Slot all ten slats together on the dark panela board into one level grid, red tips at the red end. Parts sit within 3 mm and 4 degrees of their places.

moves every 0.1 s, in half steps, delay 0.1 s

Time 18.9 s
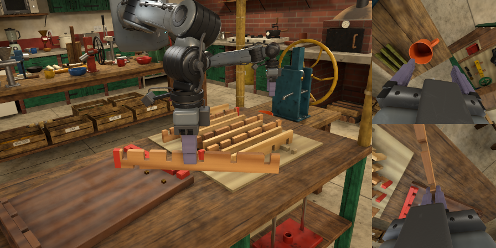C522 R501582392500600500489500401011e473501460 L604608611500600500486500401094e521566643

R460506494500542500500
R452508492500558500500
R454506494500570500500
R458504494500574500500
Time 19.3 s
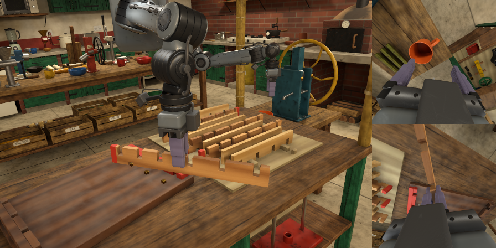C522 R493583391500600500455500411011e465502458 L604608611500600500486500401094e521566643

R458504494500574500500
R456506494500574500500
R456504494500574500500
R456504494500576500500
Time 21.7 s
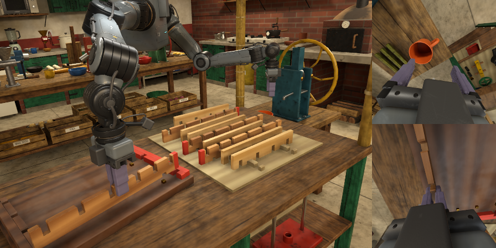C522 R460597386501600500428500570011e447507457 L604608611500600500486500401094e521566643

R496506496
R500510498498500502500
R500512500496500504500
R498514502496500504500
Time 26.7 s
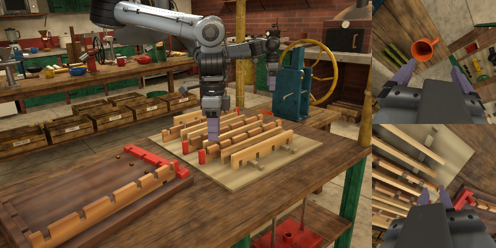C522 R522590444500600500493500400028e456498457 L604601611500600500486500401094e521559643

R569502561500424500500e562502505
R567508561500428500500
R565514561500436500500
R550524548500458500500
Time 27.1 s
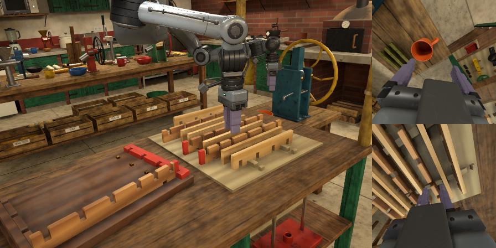C522 R537592458500600499547500412028e470500459 L604601611500600500486500401094e521559643

R533528531502482500500
R515520513502494500500
hold
hold
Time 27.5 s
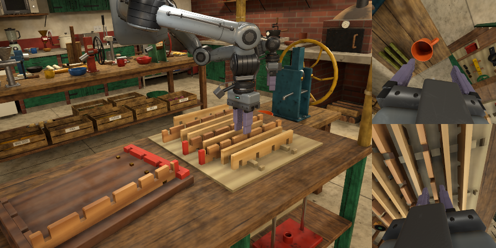C522 R543596463500600500559500419028e475501460 L604601611500600500486500401094e521559643

hold
R500520500
R498540502
R496542502
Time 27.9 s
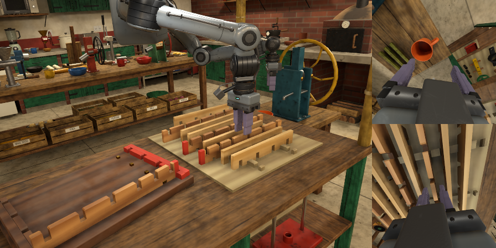C522 R543599463500600500559500419028e476503461 L604601611500600500486500401094e521559643

R498530500
R500514498
R500504500
hold
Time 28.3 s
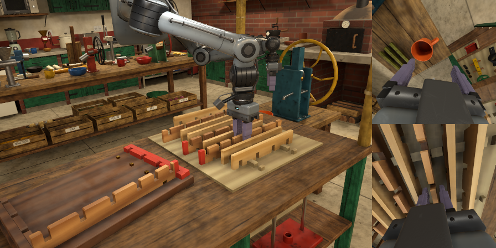C522 R543604463500600500559500419028e476504461 L604601611500600500486500401094e521559643

R500500500498500500472
hold
R500500500500500500500
hold
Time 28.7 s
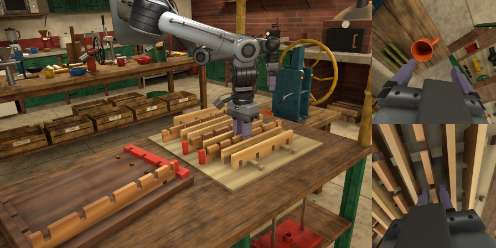C522 R543605464500600499559500419028e476504461 L604601611500600500486500401094e521559643

hold
hold
hold
hold
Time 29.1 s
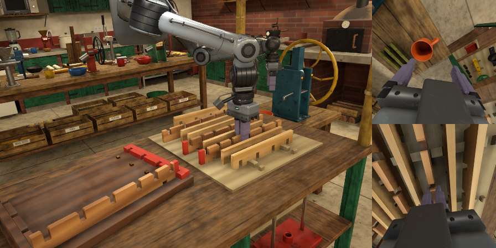C522 R543605464500600500559500419011e476504461 L604601611500600500486500401094e521559643

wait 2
R500474500
R496444498
R484422493
R459416486
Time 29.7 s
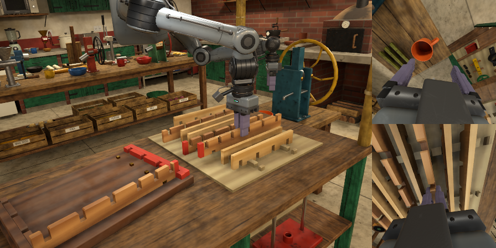C522 R541594463500600499559499419011e472501459 L604600611500600500486500401094e521559643

R423442473
R390474465
R376494462
R376498462
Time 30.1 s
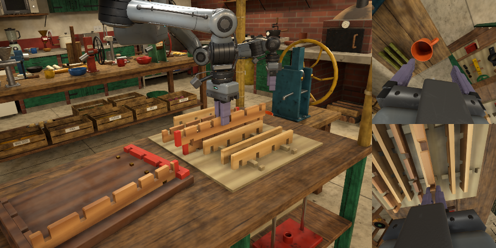C522 R519586456500600499559499419011e450497457 L604601611500600500485500401094e521559643

R378500461502504500500
R382500461500512500500e391488519
R396500467500538500500e411488524
R415500474500562500500e431480523
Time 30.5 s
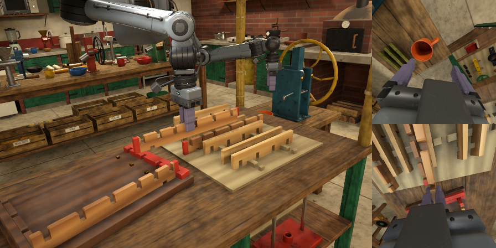C522 R494586448500600500547500412011e426494460 L604601611500600500486500401094e521559643

R431500477500572500500e451474520
R435500479500576500500
R435498479500576500500
R435498479500576500500
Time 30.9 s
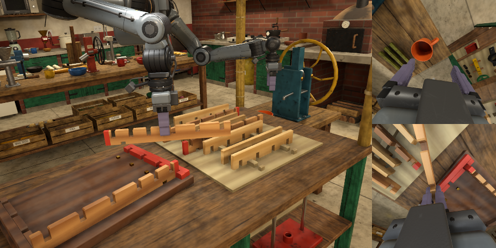C522 R478586443500600500491500400011e414489465 L604601611500600500486500401094e521559643

R437500479500576500500e461484522
R437500479500576500500e465480522
R437498479500576500500e463486524
R435498479500576500500e465498524
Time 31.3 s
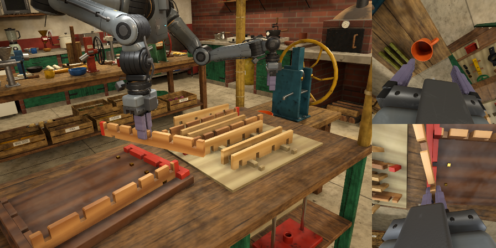C522 R464586438500600500437500422011e406486470 L604601611500600500486500401094e521559643

R435500479500576500500e461502526
R437500479500576500500e467504524
R437500481500576500500e465506526
R437498479500576500500e467506526
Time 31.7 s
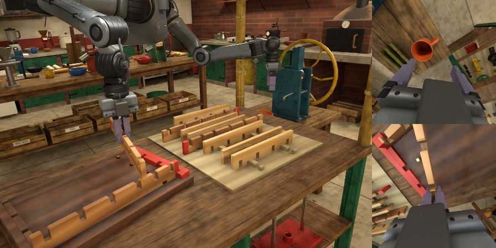C522 R450586433500600500404500471011e398487475 L604601611500600500486500401094e521559643

R435500479500576500500e471510523
R437500479500576500500
R437502479500576500500
R437504479500576500500
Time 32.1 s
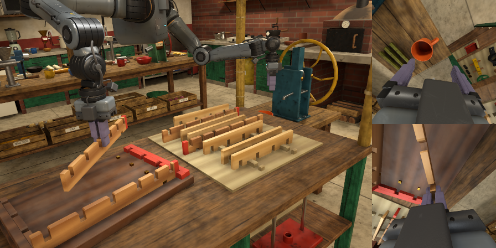C522 R436586429500600500405500530011e392489480 L604601611500600500486500401094e521559643

R433508479498572500500
R433516479498562500500
R451528484500538500500
R478536493500514500500
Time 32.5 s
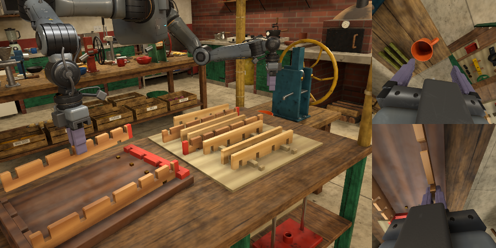C522 R422590424500600500427500568011e389492483 L604601611500600500486500401094e521559643

R496526496
R500508500
hold
hold
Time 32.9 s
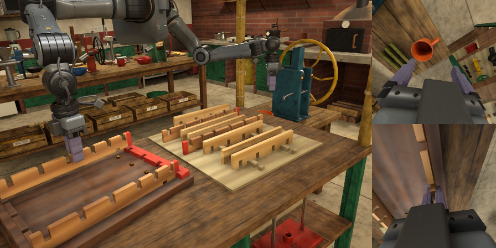C522 R421594424500600500428500569011e389493483 L604601611500600500486500401094e521559643

R500504500504500498500
R502508500506502496500
R502510498504502496500
R500512498504500498500
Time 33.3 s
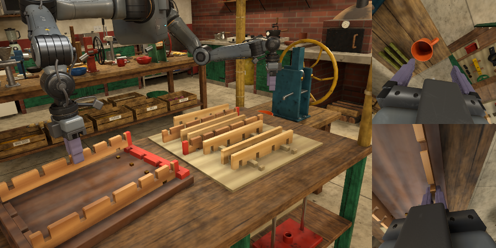C522 R422595424503600503428500570011e390495482 L604601611500600500486500401094e521559643

R496510498
R496506496
R498506498498500500500e496510502
R498510498496500502500
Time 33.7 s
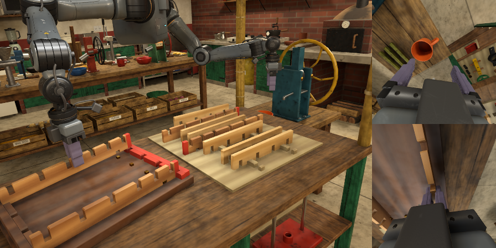C522 R421597424503600503428500570011e391496481 L604601611500600500486500401094e521559643

R498514500496500504500
R500514500
R502512500498500502500
R500510500498500502500
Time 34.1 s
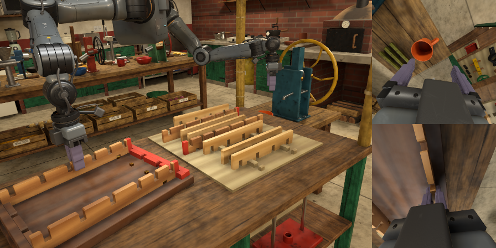C522 R421600424500600501428500570011e391497481 L604600611500600500486500401094e521559643

hold
hold
R500504500500500500517
hold
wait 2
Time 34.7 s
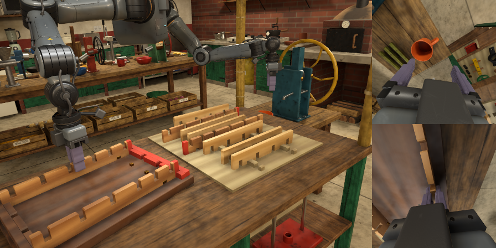C522 R421601424500600500428500570020e391498481 L604601611500600500486500401094e521559643

hold
R500498500
hold
hold
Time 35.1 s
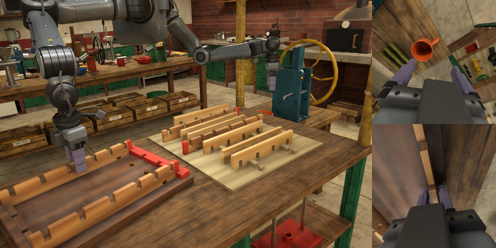C522 R422601424500600501428500570028e391498481 L604601611500600500486500401094e521559643

hold
R500496500 L500496500
R500482500e498484502 L500482500e500482500
R500466500e498466502 L500466500e500464500
R500456500e500456500 L502454500e500456500
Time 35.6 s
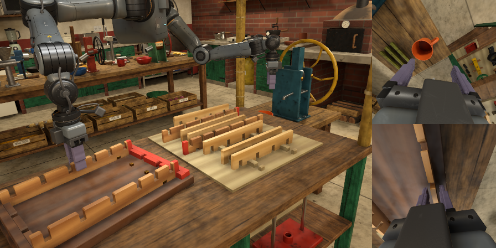C522 R421597424500600500428500570028e391494481 L604596611500600500486500401094e521555643

R500452500e498454502 L500452500e500458500
R500454500e498456502 L500454500e500460500
R500462500e500462500 L500464500e500462500
R500478500e502472498 L500478500e498466500
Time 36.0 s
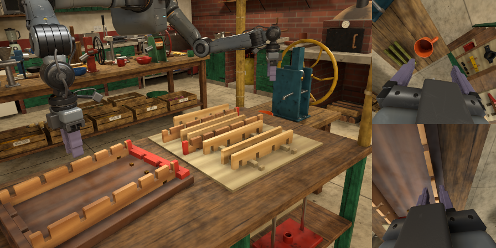C522 R421587424500600501428500570028e391484481 L604586611500600500486500401094e521546643

hold
hold
hold
R500498500
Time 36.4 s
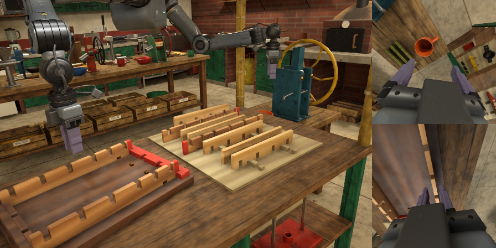C522 R421586424500600501428500570028e391483481 L604586611500600500486500401094e521544643

hold
R516500497500498500500
R540502494500494500500
R572504493498478500500
R600504495498454500500
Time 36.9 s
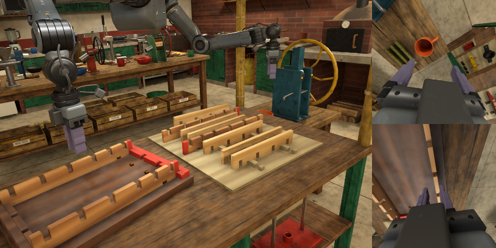C522 R427587423500600500425500567028e395483478 L604586611500600500486500401094e521544643

R614504507500436500500
R613506519500426500500
R608506531500424500500e551498466
R602504541500422500500e547502470
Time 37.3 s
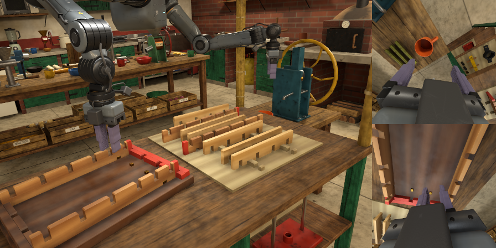C522 R452588426500600500402500522028e407482469 L604586611500600500486500401094e521544643

R598504552500422498500
R591504562500424500500
R587502570500422500500
R584502576502422500500
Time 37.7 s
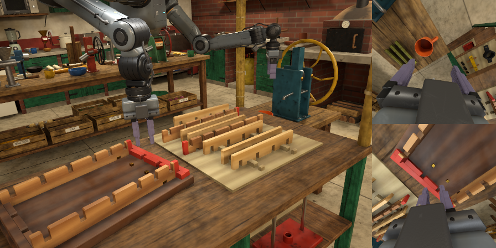C522 R473589438500600499407500463028e417481463 L604586611500600500486500401094e521544643

R576502583502424500500
R570502587500424500500
R566502591500422500500
R564500595500422500500
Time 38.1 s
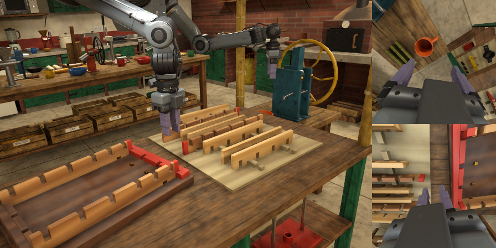C522 R490589457500600500444500417028e429481459 L604586611500600500486500401094e521544643

R558500597500422500500
R554502598500424500500
R553504600500424500500
R551504600502422500500
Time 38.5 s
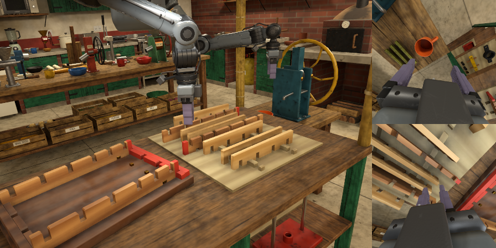C522 R503590479500600499501499400028e445484457 L604586611500600500486500401094e521544643

R547508600502426500500e598512502
R543514602500434500500e611510509
R538518588500450500500
R523526563500474500500 L500500500
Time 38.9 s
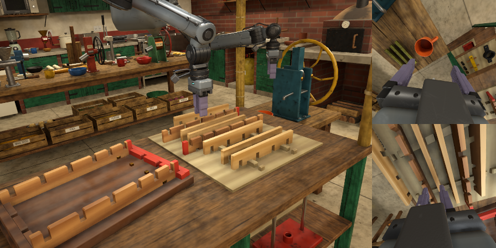C522 R513592501500600500553500415028e468487459 L604586611500600500486500401094e521544643

R512522536500492500500
hold
hold
hold
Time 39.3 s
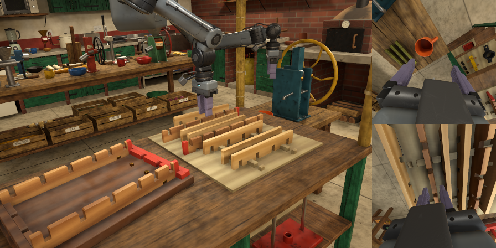C522 R515595508500600500559500419028e473489460 L604585611500600500486500401094e521544643

R500500500
R500514502
R498536502
R496544502502500500500
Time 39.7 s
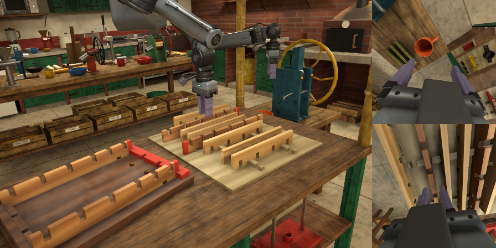C522 R515598508500600500559500419028e475490461 L604586611500600500486500401094e521544643

R498538500
R500524498
hold
hold
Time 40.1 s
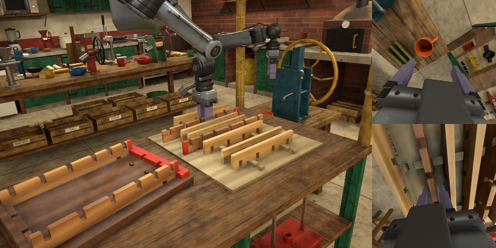C522 R515605508500600501559500419028e476493461 L604586611500600500486500401094e521544643

R498500500500500500471
hold
R500500500
hold
hold
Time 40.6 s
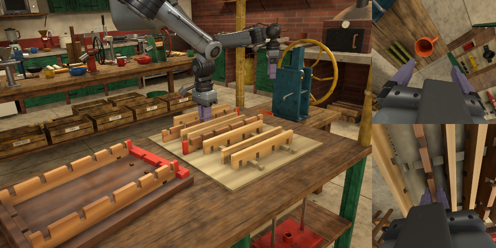C522 R515605508500600501559500419012e476493461 L604586611500600500486500401094e521544643

hold
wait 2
R500474500
R500448498
R491426486
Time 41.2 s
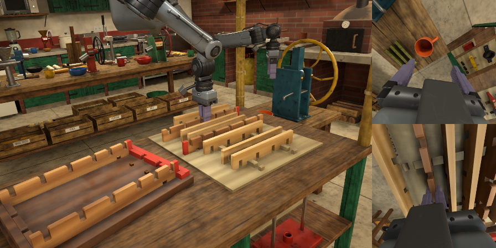C522 R515601508500600501559500419011e473490460 L604586611500600500486500401094e521544643

R481416471498498500500
R459440440
R440474413500496502500
R429490401
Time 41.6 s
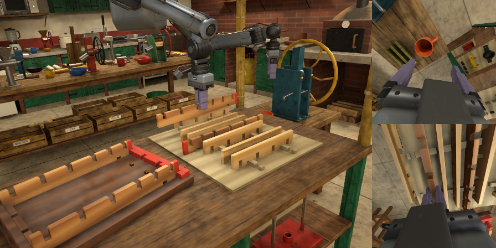C522 R508587499500600500560500420011e453484457 L605585611500600500486500401094e521544643

R427496399500496500500
R427500401500494500500e383488519
R427502401498494500500e395492523
R428500403498496500500e407494528
